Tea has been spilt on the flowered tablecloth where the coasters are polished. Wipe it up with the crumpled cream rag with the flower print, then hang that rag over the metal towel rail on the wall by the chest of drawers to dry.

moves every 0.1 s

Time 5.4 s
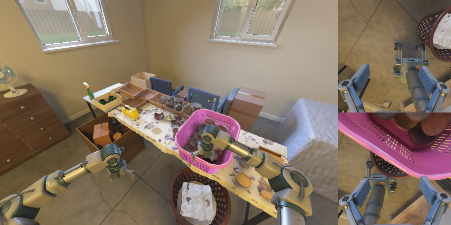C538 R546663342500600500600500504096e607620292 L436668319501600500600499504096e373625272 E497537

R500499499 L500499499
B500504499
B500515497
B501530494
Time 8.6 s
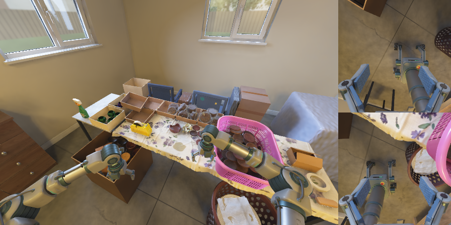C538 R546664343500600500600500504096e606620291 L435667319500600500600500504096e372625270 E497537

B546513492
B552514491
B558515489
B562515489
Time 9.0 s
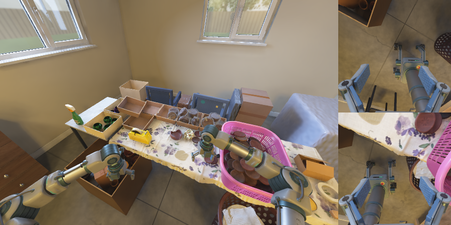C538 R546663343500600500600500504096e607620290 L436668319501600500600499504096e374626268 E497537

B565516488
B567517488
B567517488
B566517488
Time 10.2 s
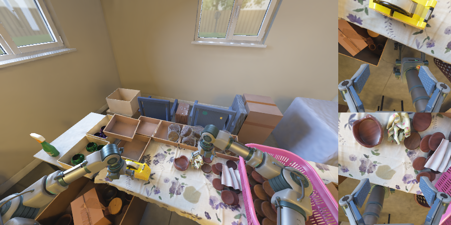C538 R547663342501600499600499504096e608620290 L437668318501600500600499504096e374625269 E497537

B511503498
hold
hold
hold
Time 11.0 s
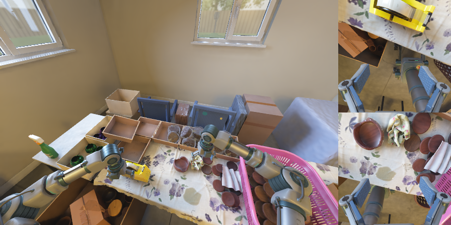C538 R546663342500600499600500504096e607620292 L436668319501600500600499504096e373625271 E497537

R503509507500500500460
R505521517500500500460
R506534522500499500460
R505541521501499501460
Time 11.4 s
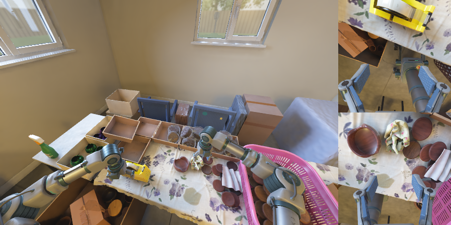C538 R548675350500600499600500505061e605624293 L436668319501600500600499504096e373625271 E497537

R504545514501500501461
R503543507501500500500
R501534503e495514502
R500523501e497507501
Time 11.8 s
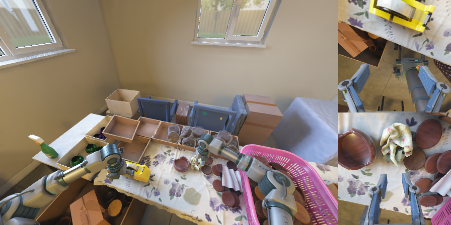C538 R549692353500600499600500505032e603632294 L436668319501600500600499504096e373625271 E497537

R500510500e498503501
R500502499e498503501
hold
hold
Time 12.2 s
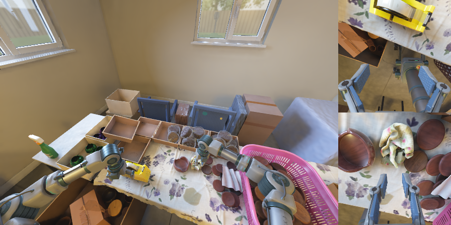C538 R550693353500600500600500505032e603633294 L436667319501600500600499504096e373625271 E497537

hold
hold
R500497498
hold
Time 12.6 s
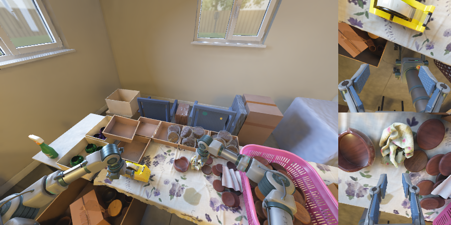C538 R549693353500600500600500505032e603633294 L436667319501600500600499504096e373625271 E497537

hold
hold
R500508499
R500518498
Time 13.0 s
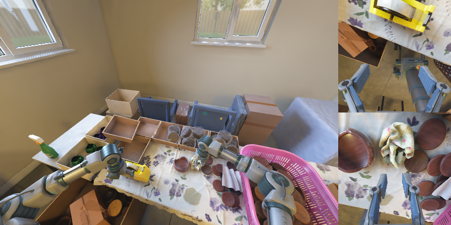C538 R549696353500600500600500505032e603633294 L436667319501600500600499504096e373625271 E497537

R500523498
R500523499501500500500
R500523498
R500520499
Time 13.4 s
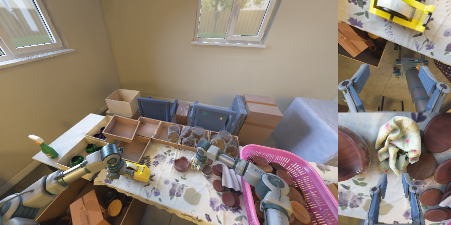C538 R549706353500600500600500505032e602638294 L436667319501600500600499504096e373625271 E497537

R500516499
R500512499
R501507499
hold
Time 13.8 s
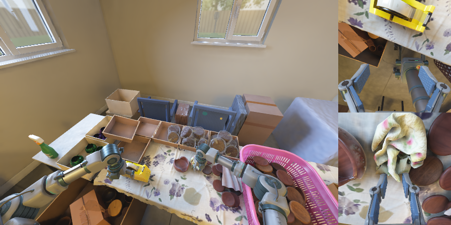C538 R549711353500600500600500505032e601641294 L436667319501600500600499504096e373625271 E497537

R500498499
R500498499500500500490
R500498499500500500490
R500498499500500500490
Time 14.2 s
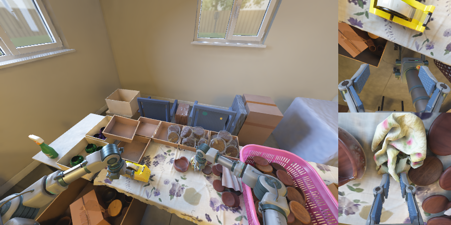C538 R549711353500600500600500505022e601641294 L436667319501600500600499504096e373625271 E497537

R500498499500500500490
R500498499500500500490
R500499499500500500494
R500499499500500500494
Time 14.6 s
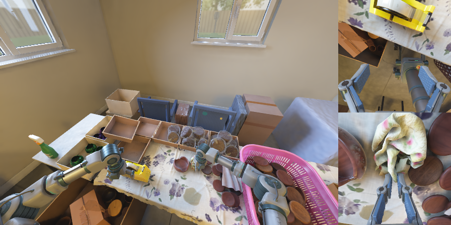C538 R549711353500600500600500505006e601641294 L436667319501600500600499504096e373625271 E497537

R500498499500500500494
R500498499
hold
hold
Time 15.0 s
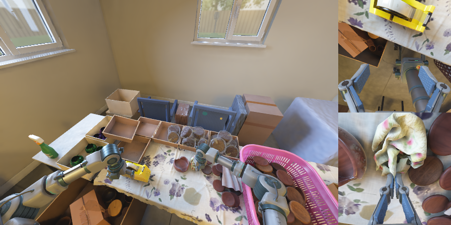C538 R549711353500600500600500505002e601641294 L436667319501600500600499504096e373625271 E497537

hold
hold
hold
hold
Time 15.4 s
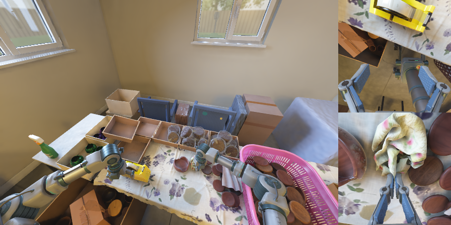C538 R549711353500600500600500505002e601641294 L436667319501600500600499504096e373625271 E497537

hold
hold
hold
hold
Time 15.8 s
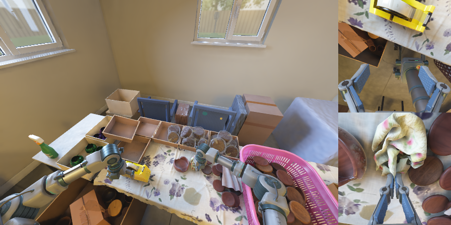C538 R549711353500600500600500505002e601641294 L436667319501600500600499504096e373625271 E497537

hold
hold
hold
hold
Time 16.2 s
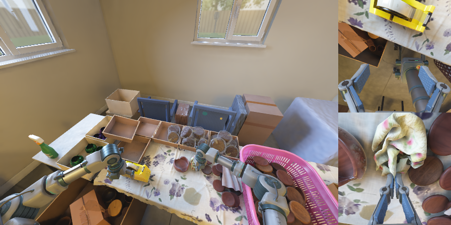C538 R549711353500600500600500505002e601641294 L436667319501600500600499504096e373625271 E497537

hold
hold
hold
hold
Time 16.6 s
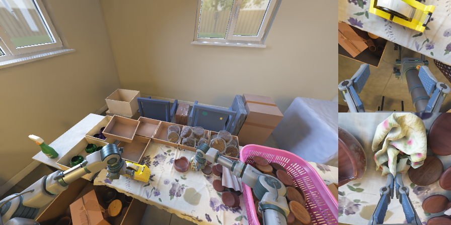C538 R549711353500600500600500505002e601641294 L436667319501600500600499504096e373625271 E497537

hold
hold
hold
hold
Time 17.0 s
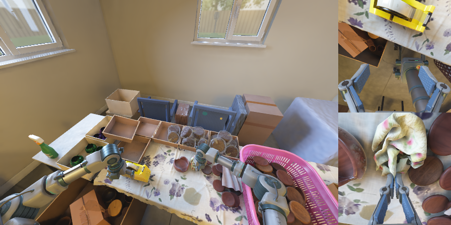C538 R549711353500600500600500505002e601641294 L436667319501600500600499504096e373625271 E497537

hold
hold
hold
hold
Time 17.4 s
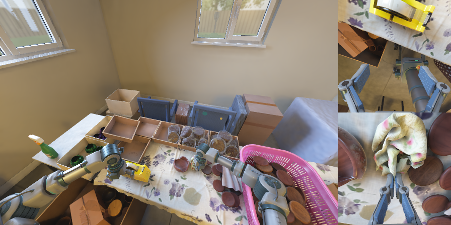C538 R549711353500600500600500505002e601641294 L436667319501600500600499504096e373625271 E497537

hold
hold
hold
hold
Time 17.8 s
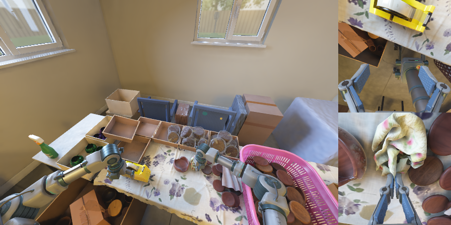C538 R549711353500600500600500505002e601641294 L436667319501600500600499504096e373625271 E497537

hold
hold
hold
hold
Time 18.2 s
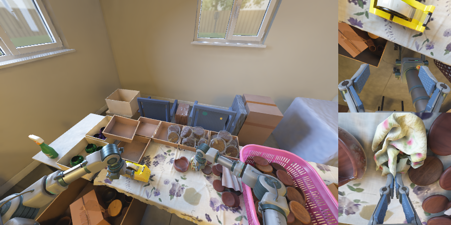C538 R549711353500600500600500505002e601641294 L436667319501600500600499504096e373625271 E497537

hold
hold
hold
hold
